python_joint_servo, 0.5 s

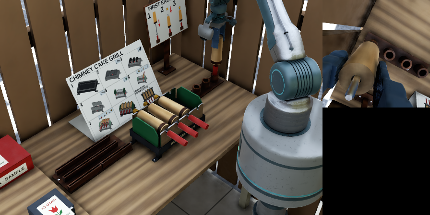R joints 51 50 84 -2 44 -40, 427 -498 229, -1 -2 -100, 17 98 -2, 44. Torso joints 318. Base. Camera -3 1202 1325, 29 -70 -65, -92 -38 0
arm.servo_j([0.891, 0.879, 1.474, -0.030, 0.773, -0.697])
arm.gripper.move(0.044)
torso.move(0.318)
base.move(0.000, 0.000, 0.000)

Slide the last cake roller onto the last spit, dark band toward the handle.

arm.servo_j([0.890, 0.879, 1.479, -0.035, 0.761, -0.693])
arm.gripper.move(0.056)
